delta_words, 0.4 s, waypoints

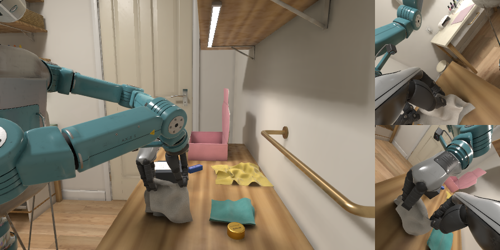R -18 262 564, 15 99 2, 12 -4 99, 0, tips 15 43 124, 22 51 126, 5 42 123. L -101 280 577, 13 99 -5, 13 4 99, 1, tips 14 -35 125, 21 -50 126, 4 -51 126. Base. Camera 378, 0 19 98, 100 0 0

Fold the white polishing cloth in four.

R left 2 down 22 near 24 tipaway 0 open 1t506536478i496472484m501491494 L left 2 down 21 near 24 tipaway 0 close 1t502486496i499509497m501504498 B500500500
